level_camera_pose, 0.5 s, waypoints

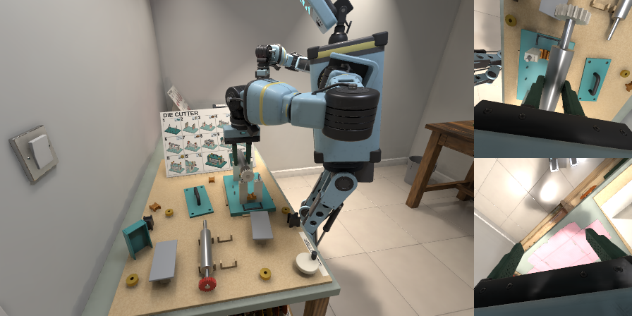R 145 215 1318, 0 100 0, -36 0 -93, 110. L 6 332 665, -1 100 0, -99 -1 -16, 31. Base. Camera 1359, -1 43 90, 100 3 0
R536554580500600500464500407110 L502583416499600500401499484031 B500500500

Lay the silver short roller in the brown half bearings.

L505596431500600500401500484019
